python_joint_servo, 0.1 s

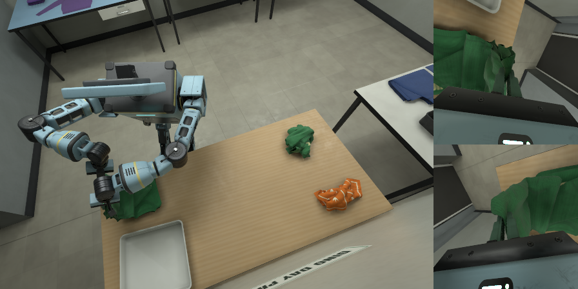R joints 141 35 -107 119 -93 99 -124, 471 -207 214, 26 -39 -88, -35 81 -46, 7. L joints 118 -3 -80 59 -93 71 85, 608 -135 211, 19 -42 -88, 36 -81 47, 7. Torso joints 394. Base. Camera 771 467 1131, -48 -10 -87, -7 100 -7
right.servo_j([2.468, 0.604, -1.869, 2.077, -1.630, 1.726, -2.167])
right.gripper.move(0.007)
left.servo_j([2.063, -0.046, -1.400, 1.035, -1.618, 1.236, 1.491])
left.gripper.move(0.007)
torso.move(0.394)
base.move(0.000, 0.000, 0.000)

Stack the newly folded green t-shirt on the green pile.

right.servo_j([2.450, 0.547, -1.880, 2.084, -1.632, 1.730, -2.098])
right.gripper.move(0.006)
left.servo_j([2.035, 0.022, -1.408, 1.142, -1.642, 1.203, 1.528])
left.gripper.move(0.004)
